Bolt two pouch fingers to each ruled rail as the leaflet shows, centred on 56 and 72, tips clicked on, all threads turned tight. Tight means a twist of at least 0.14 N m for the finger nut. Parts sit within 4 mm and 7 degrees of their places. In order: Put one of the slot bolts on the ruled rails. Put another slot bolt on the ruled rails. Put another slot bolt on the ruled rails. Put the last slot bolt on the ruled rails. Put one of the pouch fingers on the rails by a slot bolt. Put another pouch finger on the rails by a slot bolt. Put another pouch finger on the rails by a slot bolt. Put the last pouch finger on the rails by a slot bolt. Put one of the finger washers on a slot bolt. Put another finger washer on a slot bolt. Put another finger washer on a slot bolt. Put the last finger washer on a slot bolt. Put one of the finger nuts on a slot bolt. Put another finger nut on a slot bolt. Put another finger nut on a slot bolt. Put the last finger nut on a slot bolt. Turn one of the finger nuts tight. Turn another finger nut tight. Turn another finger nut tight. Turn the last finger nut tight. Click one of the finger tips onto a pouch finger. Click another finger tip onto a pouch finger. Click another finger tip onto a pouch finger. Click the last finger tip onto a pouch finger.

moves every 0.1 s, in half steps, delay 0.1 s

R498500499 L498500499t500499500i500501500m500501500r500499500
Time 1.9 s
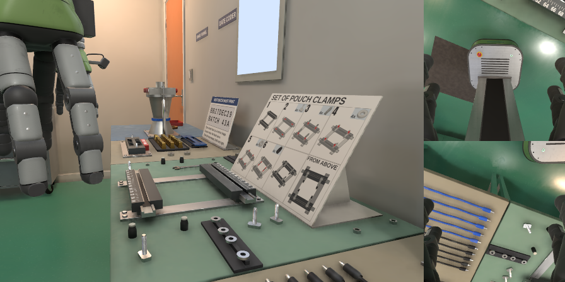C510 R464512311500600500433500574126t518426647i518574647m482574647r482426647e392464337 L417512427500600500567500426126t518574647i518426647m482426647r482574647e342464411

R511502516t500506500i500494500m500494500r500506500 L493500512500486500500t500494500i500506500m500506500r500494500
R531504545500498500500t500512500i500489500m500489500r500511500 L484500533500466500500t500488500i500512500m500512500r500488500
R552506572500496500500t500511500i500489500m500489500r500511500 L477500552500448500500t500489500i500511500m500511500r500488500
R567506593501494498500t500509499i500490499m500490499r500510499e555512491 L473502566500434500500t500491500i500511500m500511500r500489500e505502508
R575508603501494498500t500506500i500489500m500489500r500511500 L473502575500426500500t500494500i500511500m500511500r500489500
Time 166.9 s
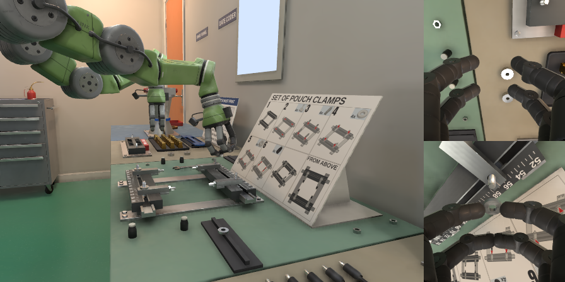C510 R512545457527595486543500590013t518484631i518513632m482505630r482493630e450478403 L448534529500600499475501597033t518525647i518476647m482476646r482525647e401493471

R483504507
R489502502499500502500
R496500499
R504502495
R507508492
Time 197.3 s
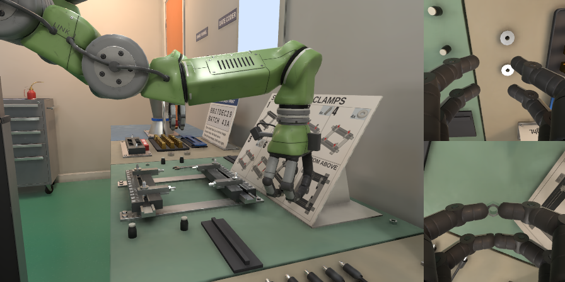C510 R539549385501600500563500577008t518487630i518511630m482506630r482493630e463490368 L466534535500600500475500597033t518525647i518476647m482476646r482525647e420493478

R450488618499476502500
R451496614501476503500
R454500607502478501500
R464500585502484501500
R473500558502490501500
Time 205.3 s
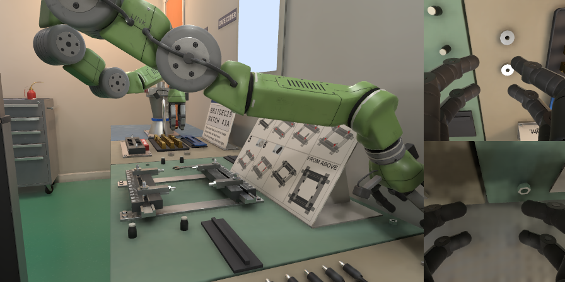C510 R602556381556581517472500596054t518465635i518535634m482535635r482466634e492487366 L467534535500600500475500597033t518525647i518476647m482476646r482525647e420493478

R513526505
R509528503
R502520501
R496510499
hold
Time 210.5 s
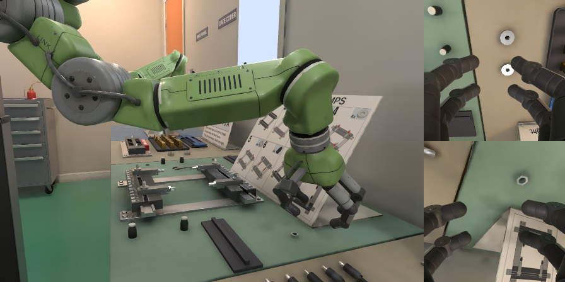C510 R551551371528591530427500568054t518465635i518535635m482535635r482466634e457498360 L466534535500600500475500597033t518525647i518476647m482476646r482525647e420493478

R500458500
R500478500
hold
hold
hold
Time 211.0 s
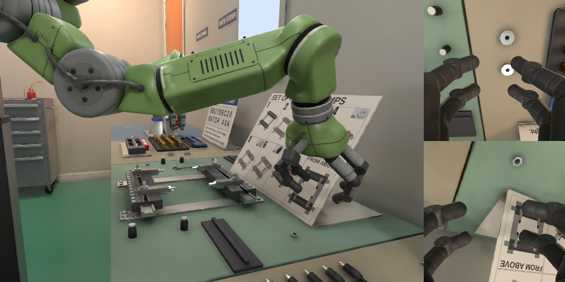C510 R551541371527591530427500568054t518465635i518535635m482535635r482466634e458496360 L466534535500600500475500597033t518525647i518476647m482476646r482525647e420493478

B496500500
B483501500
B467502501
B456502502
B455502502
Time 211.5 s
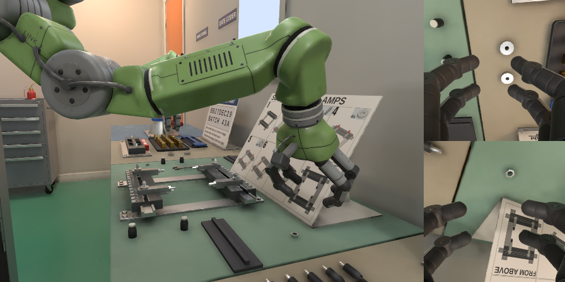C510 R544543369527592530426499568054t518465635i518535635m482535635r482466634e452496358 L459535533499600499475500597033t518525647i518476647m482476646r482525647e413493476

B465501501
B482501500
hold
hold
hold
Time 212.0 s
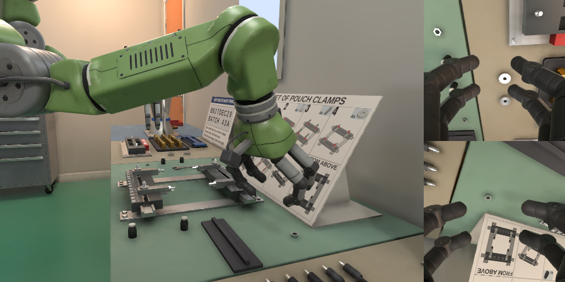C510 R530541365528591530426500568054t518465635i518535635m482535635r482466634e438496354 L445533529501600500475500597033t518525647i518476647m482476646r482525647e399493472

hold
hold
hold
hold
hold
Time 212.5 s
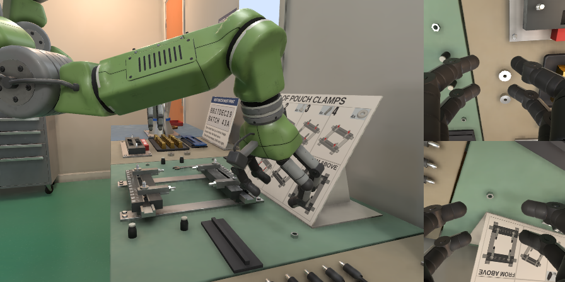C510 R531541366527591530426500568054t518465635i518535635m482535635r482466634e438496355 L446534530501600500475500597033t518525647i518476647m482476646r482525647e400493472

hold
hold
R506506502501516509500t500504496i500496496m500496496r500504497
R509510503503536516500t500510496i500490496m500490496r500510497
R516516503505552523500t500511497i500488497m500488497r500511497
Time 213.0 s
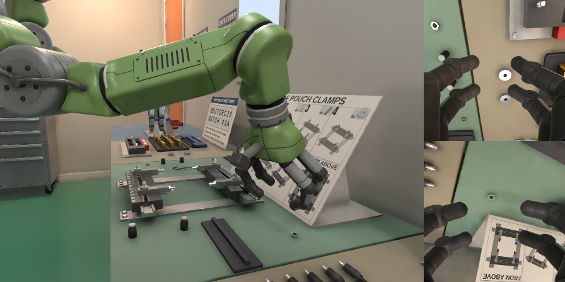C510 R533543366525592529432496573049t518468632i518532633m482533633r482468633e440496355 L446534530500600500475500597033t518525647i518476647m482476646r482525647e400493472

R521520506505562527500i500490499m500490499r500509499
R523524506503566527500r500506500
R523524506501570526500t500503500i500500499m500499500r500501500
R520524505499572525500t500505499i500498498m500498498r500502498
R518522504500572523500t500499500i500498500m500498500r500502500
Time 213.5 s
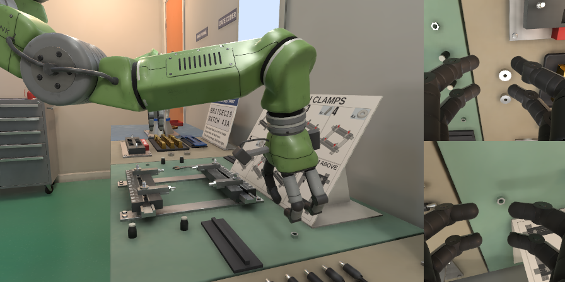C510 R538549368517597519485483598028t518478631i518522630m482522631r482478631e449492356 L446534530500600500475500597033t518525647i518476647m482476646r482525647e400493472

R515520505499572521500t500498500i500500501m500499500r500501500
R513520505497574520500t500500499i500497499m500496499r500504499
R513522505494574517500t500502500i500498500m500499500r500501500
R513522505492572516500m500498500r500502500
R511520506493570514500t500503500i500495499m500496499r500505499
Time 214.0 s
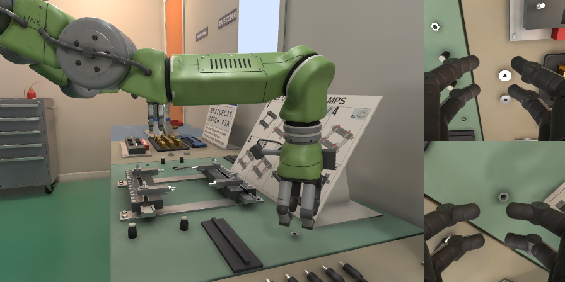C510 R542555369507599508551490585024t518479630i518519630m482519630r482481630e460486359 L446534530500600500475500597033t518525647i518476647m482476646r482525647e400493472

R508516507492566512500t500501500i500499500m500499500r500501500
R504514506493554508500i500501501m500501501r500499501
R503508503496538505500r500497501
R500502500497520501500
Rm500501500
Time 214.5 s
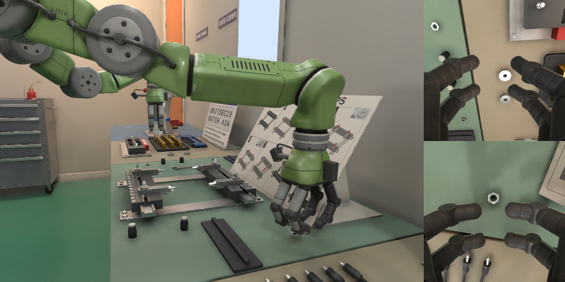C510 R544559370500600500585500552022t518481630i518519631m482518631r482482631e469481362 L446534530500600500475500597033t518525647i518476647m482476646r482525647e400493472

R496500499500500500500
R498500499
hold
hold
R498498499
hold
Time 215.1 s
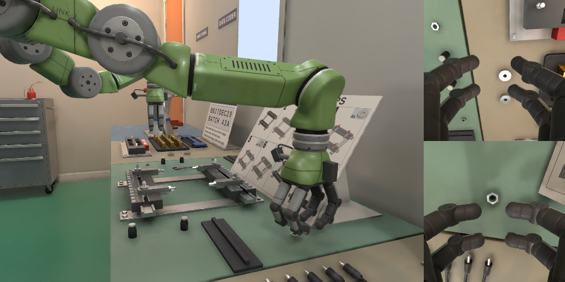C510 R544559370500600500586500552022t518481630i518519631m482519631r482481631e469481362 L446534530500600500475500597033t518525647i518476647m482476646r482525647e400493472

hold
hold
R496498499
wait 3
R497516501
R497532501
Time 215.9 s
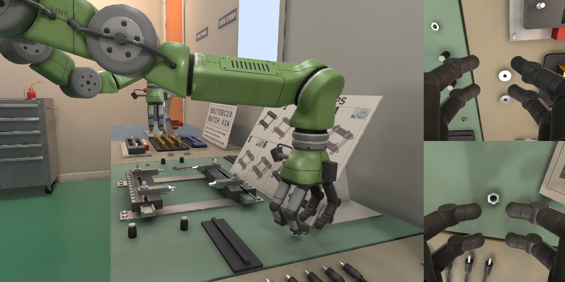C510 R544560370500600500586500552022t518481630i518519631m482519631r482481631e469481362 L446534530500600500475500597033t518525647i518476647m482476646r482525647e400493472

R496538501
R498530499
R498518499
hold
hold
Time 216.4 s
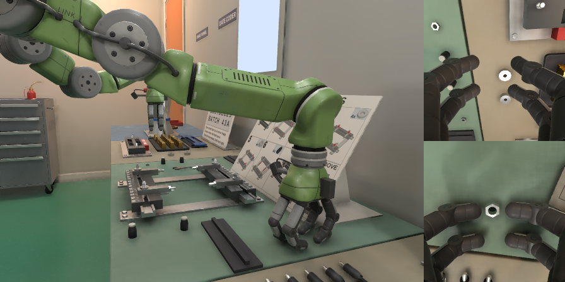C510 R544567370500600500586500552022t518481630i518518630m482519630r482481630e470482362 L446534530500600500475500597033t518525647i518476647m482476646r482525647e400493472

hold
Rt500503500i500498500m500498500r500502500
Rt500505500i500495500m500495500r500505500
hold
Rt500504500i500496500m500496500r500504500
Ri500496501m500496501r500504501
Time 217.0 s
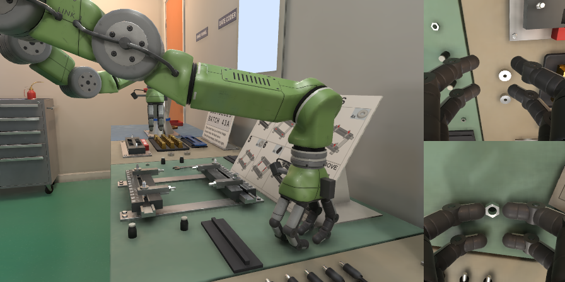C510 R544567370500600500586500552014t518485630i518515630m482515630r482485630e470482363 L446534530500600500475500597033t518525647i518476647m482476646r482525647e400493472

Rt500503501i500496501m500496501r500504501
Rt500498500i500501500m500496500r500504500
Ri500501500m500495500r500505500
Rm500495500r500505500
Rm500495500r500505500
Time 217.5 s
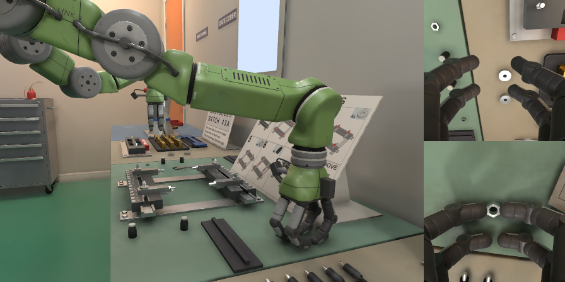C510 R544567370500600500586500552012t518485630i518513630m482509630r482490630e470482362 L446534530500600500475500597033t518525647i518476647m482476646r482525647e400493472

Rt500502500i500499500m500499500r500501500
Rt500504499i500495498m500497498r500503498
Rt500505498i500494497m500496497r500504497
Rt500504499
Ri500495498m500496498r500504498
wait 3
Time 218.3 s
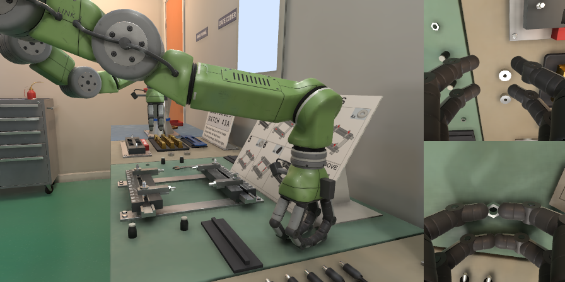C510 R544567370500600500586500552009t518487630i518512630m482506630r482494629e470482362 L446534530500600500475500597033t518525647i518476647m482476646r482525647e400493472

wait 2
R496496499
R496478499
R490458503500498500500
R455454518500490500500
R416462534500482500500
R392472542500476500500e396534505
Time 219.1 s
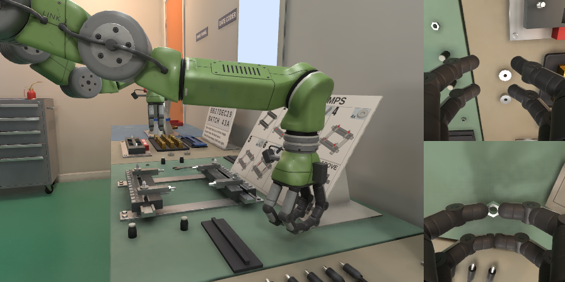C510 R538560373500600500583500556008t518487630i518512630m482506630r482494629e465483363 L446534530500600500475500597033t518525647i518476647m482476646r482525647e400493472

R386474544500474500500t500504498m500495498r500505498
R384480546499474502500
R386480546501474503500
R388482547501474503500
R386480546501474503500
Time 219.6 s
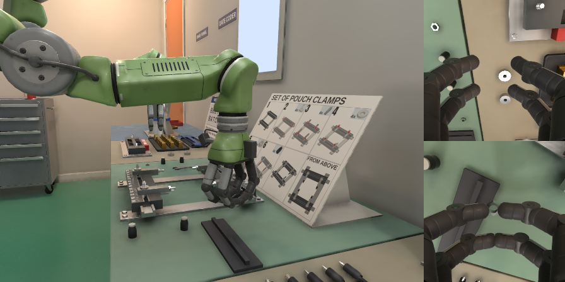C510 R512554383501600500570499571008t518488630i518511630m482506630r482494630e437489363 L446534530500600500475501597033t518525647i518476647m482476646r482525647e400493472

R384480546499474504500
R386480546499474502500
R391482544501476503500
R399484540501478503500
R421486531501482503500
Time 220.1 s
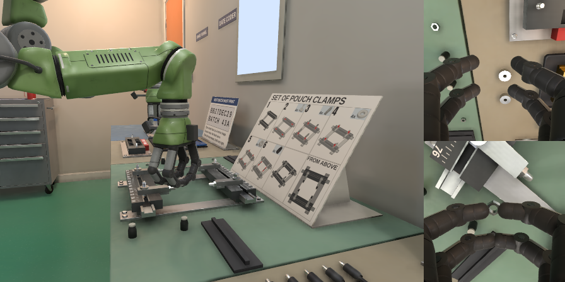C510 R480548397501600500550500586008t518488630i518511630m482506630r482494630e416487357 L446534530500600500475501597033t518525647i518476647m482476646r482525647e400493472

R443490522501486503500
R471496511
R489500502
hold
hold
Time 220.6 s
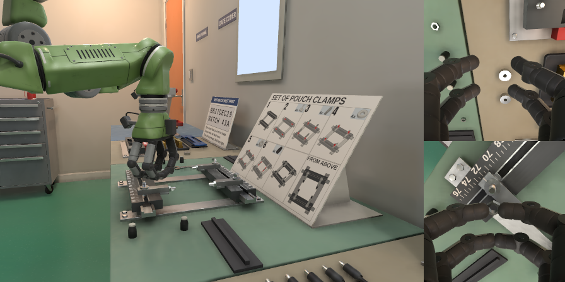C510 R471547401500600500543500590008t518488630i518511630m482506630r482494630e410485353 L446534530500600500475500597033t518525647i518476647m482476646r482525647e400493472

hold
R488504504498500506500
R482508508497500509500
R483508507497500509500
R488504504497500508500
hold
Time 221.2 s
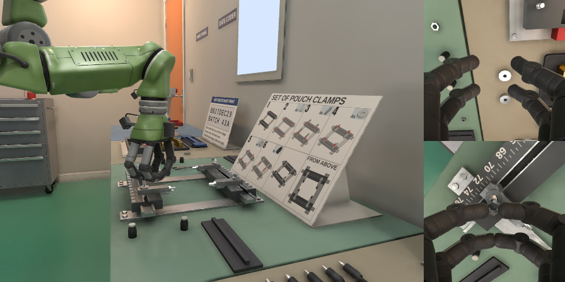C510 R468548402495600498543504590008t518488630i518511630m482506630r482494630e412485354 L446534530500600500475500597033t518525647i518476647m482476646r482525647e400493472

R496500499
R499506497
R501510496
R501510496
R499508497
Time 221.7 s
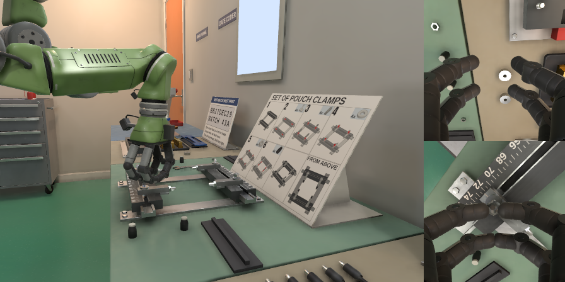C510 R467549402493600497543505590008t518488630i518511630m482506630r482494630e412485354 L446534530500600500475500597033t518525647i518476647m482476646r482525647e400493472

hold
hold
hold
R499502497
R499504497
R501504498
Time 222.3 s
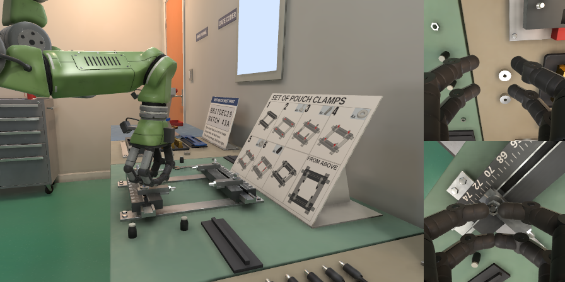C510 R468551402493600497543505590008t518488630i518511630m482506630r482494630e412485354 L446534530500600500475500597033t518525647i518476647m482476646r482525647e400493472

hold
R498500499
hold
hold
Lt500507502i500493502m500493502r500507502
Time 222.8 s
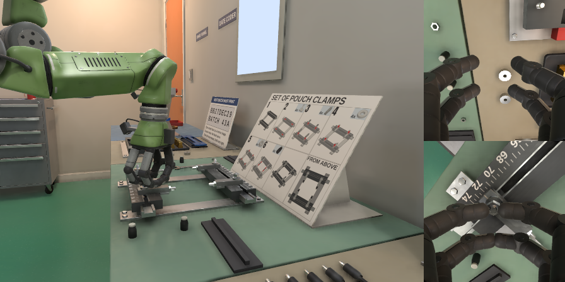C510 R468551402493600497543505590008t518488630i518511630m482506630r482494630e412486354 L446534530500600500475500597033t518525647i518476647m482476646r482525647e400493472

Lt500523504i500477504m500477504r500523504
Lt500535503i500461502m500461502r500539502
Lt500538498i500459498m500459498r500541498
Lt500526496i500471496m500471496
Lt500514496r500514496
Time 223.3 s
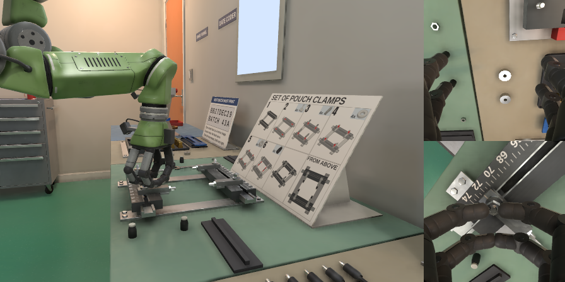C510 R468551402493600497543505590008t518488630i518511630m482506630r482494630e412486354 L446534530500600500475500597114t518565649i518435649m482435649r482566649e400493472

Li500495498r500505498
Rm500496498r500504498
Rm500497498r500503498 Lt500501500
Ri500496499 L498498493t500495501i500503500m500503500r500497500
Rt500501500i500499500m500499500r500501500 L501488468500494500500t500487500i500508500m500508500r500491500
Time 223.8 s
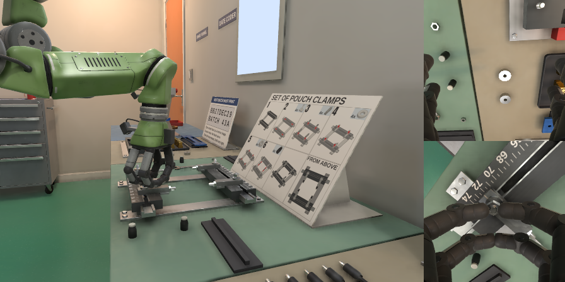C510 R468551402493600497543505590008t518488630i518511630m482506630r482494630e412486354 L446534530500600500475500597126t518574646i518426647m482426647r482574647e400493472

Rt500499500i500501500m500501500r500499500 L502480435500490500500t500488500i500512500m500511500r500488500
Rt500498500i500502500m500501500r500499500 L505482404500486500500t500491500i500511500m500510500r500489500
R499496497t500497500i500503500m500502500r500498500 L504496387500482500500t500494500i500511500m500510500r500489500
R503480497t500496500i500504500m500505500r500495500 L504536400500478500500i500511500m500510500r500489500
R513464494500496500500t500493500i500507500m500511500r500489500 L503580425499476502500t500495500i500511500m500510500r500489500
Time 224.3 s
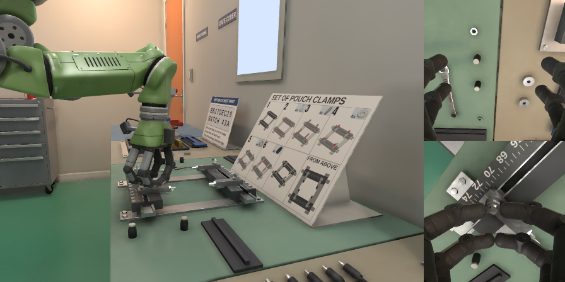C510 R467551402493600497543505590011t518486630i518513630m482508630r482492630e412485354 L447531512501600500466500594102t518559647i518441647m482440647r482559647e394494462

R548466479501486498500t500496500i500505500 L501608460497478501500t500495500i500511500m500510500r500489500
R586476463503476499500m500507500 L498610487498482499500t500493500i500511496m500510499r500489495
R609482452503472499500 L498590499501486498500t500492500i500511492m500510495r500488491
R616482448501470498500 L500562500501490498500t500492500i500512486m500511490r500488485
R617482446501468496500 L501530498t500492496i500511487m500513485r500489488
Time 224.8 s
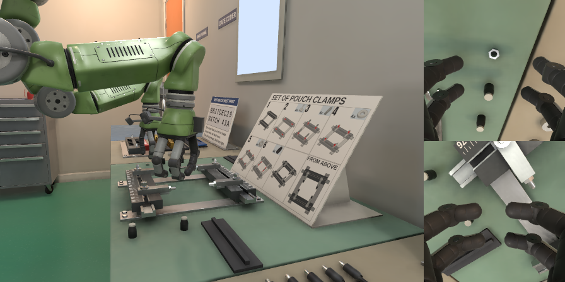C510 R483544395494600498530503595022t518481630i518519630m482518630r482482630e419485359 L447555502500600500449500586074t518549647i518459643m482456646r482540642e388506455

R616482444501468496500 Lt500492492i500510492m500511488r500490493
R608482435501466496500 L496500499t500491489i500510497m500510493r500490498
R597482424501464496500 Lt500488487i500510499m500510498r500494499
R572486407501464496500 Lt500490491i500506499m500505499r500494499
R543490390502464494500 Lt500492495i500505500m500505500r500495500
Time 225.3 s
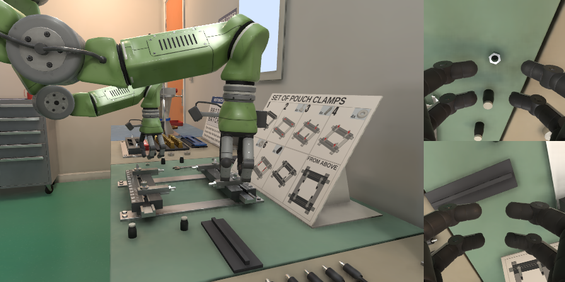C510 R514539377496600499497501600022t518481630i518519630m482519630r482481630e440484363 L448559502500600500448500585039t518532633i518477631m482475631r482524631e388507454

R515494380502464494500 Lt500494499i500503500m500505500
R493496376499466496500 Lt500495500
R484498379499468497500 Lt500494500r500499500
R483500388499472497500 Lt500496499i500503499m500502499r500497499
R489500411499478497500 Lt500493497i500509496m500508496r500491496
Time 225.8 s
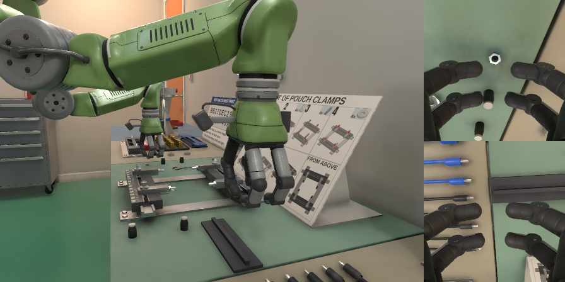C510 R517538349499600500470499595022t518481630i518519630m482519630r482481630e441487355 L447559502500600500448500585026t518523631i518481631m482481631r482519631e388507454

R492500440499484497500 Lt500501500i500501500m500501500r500499500
R494498470 Lt500499501i500497501m500498501r500503501
R495498490 Lr500505502
hold
Re507514498 Le500474500
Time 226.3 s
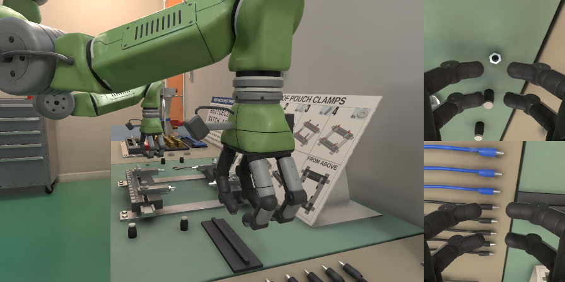C510 R515538335500600500459500591022t518481630i518519630m482519630r482481630e441488351 L448559502500600500448500585022t518519630i518482630m482482630r482518630e388507454

hold
hold
hold
hold
hold
L497500501
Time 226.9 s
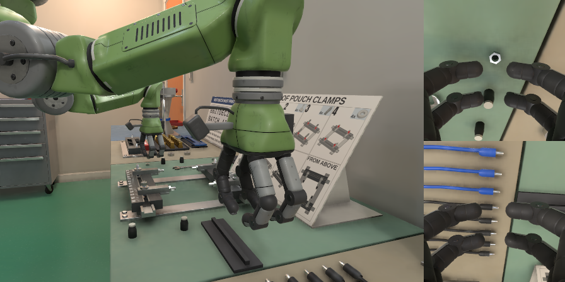C510 R515538335500600500459500591022t518481630i518519630m482519630r482481630e441489351 L448559502500600500448500585022t518519630i518481630m482481630r482519631e387504454

L496500501
hold
hold
hold
L499516502
L499534502
